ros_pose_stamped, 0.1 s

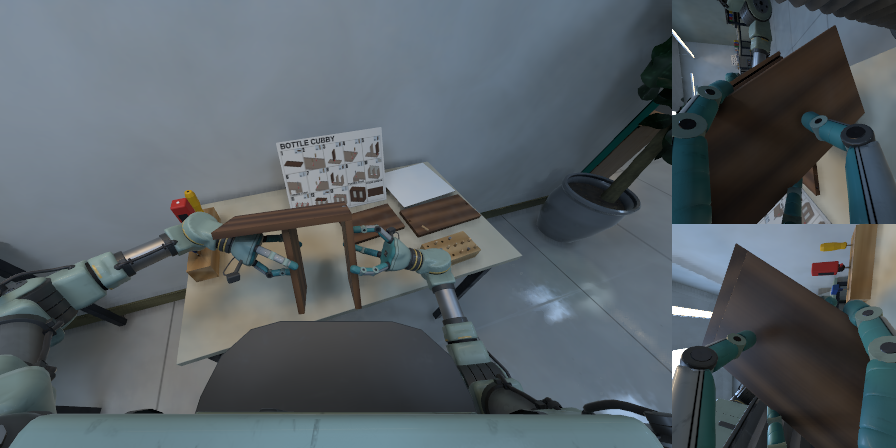R 442 -44 212, 8 96 27, -53 27 -80, 118, tips 0 -42 150, 75 27 145, -75 27 145. L 417 117 180, -14 -93 -35, -52 37 -77, 99, tips 0 30 149, 68 -23 148, -67 -20 148. Base. Head 0 49. Camera 104 2 688, 66 0 -76, 0 -100 0
right_pose: {position: {x: 0.4422, y: -0.0441, z: 0.2123}, orientation: {x: -0.571, y: 0.196, z: 0.198, w: 0.772}}
right_gripper: {position: 0.1180}
right_thumb: {thumb_x: 0.0000, thumb_y: -0.0419, thumb_z: 0.1498}
right_index: {index_x: 0.0751, index_y: 0.0266, index_z: 0.1449}
right_middle: {middle_x: -0.0746, middle_y: 0.0271, middle_z: 0.1451}
left_pose: {position: {x: 0.4168, y: 0.1170, z: 0.1799}, orientation: {x: 0.185, y: -0.801, z: 0.531, w: 0.207}}
left_gripper: {position: 0.0988}
left_thumb: {thumb_x: 0.0000, thumb_y: 0.0303, thumb_z: 0.1493}
left_index: {index_x: 0.0685, index_y: -0.0233, index_z: 0.1477}
left_middle: {middle_x: -0.0666, middle_y: -0.0201, middle_z: 0.1480}
base: {forward: 0.0000, left: 0.0000, turn_left: 0.000}
head: {pan: 0.001, tilt: 0.851}

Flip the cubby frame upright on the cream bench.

right_pose: {position: {x: 0.4501, y: -0.0454, z: 0.2102}, orientation: {x: -0.543, y: 0.278, z: 0.254, w: 0.750}}
right_gripper: {position: 0.1031}
right_thumb: {thumb_x: 0.0000, thumb_y: -0.0418, thumb_z: 0.1495}
right_index: {index_x: 0.0140, index_y: 0.0084, index_z: 0.1449}
right_middle: {middle_x: -0.0142, middle_y: 0.0086, middle_z: 0.1457}
left_pose: {position: {x: 0.4121, y: 0.1168, z: 0.1798}, orientation: {x: 0.243, y: -0.772, z: 0.512, w: 0.288}}
left_gripper: {position: 0.0843}
left_thumb: {thumb_x: 0.0000, thumb_y: 0.0301, thumb_z: 0.1492}
left_index: {index_x: 0.0092, index_y: -0.0053, index_z: 0.1443}
left_middle: {middle_x: -0.0042, middle_y: -0.0026, middle_z: 0.1400}
base: {forward: 0.0000, left: 0.0001, turn_left: 0.000}
